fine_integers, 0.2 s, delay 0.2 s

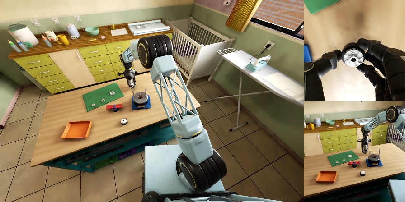R 788 368 52, 0 0 -100, 100 8 0, 48, tips 0 -39 175, 30 14 177, 0 33 178, -30 16 178. Camera 15 201 784, 61 -2 -79, -4 -100 0
78784,36838,5158,-21256,-23111,30,4824,0,-3866,17526,3034,1412,17749,0,3288,17785,-3034,1629,17813

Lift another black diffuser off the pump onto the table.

78700,36777,2423,-21274,-23129,-64,3359,0,-2266,17126,3034,912,17549,0,2288,17485,-3034,529,17413
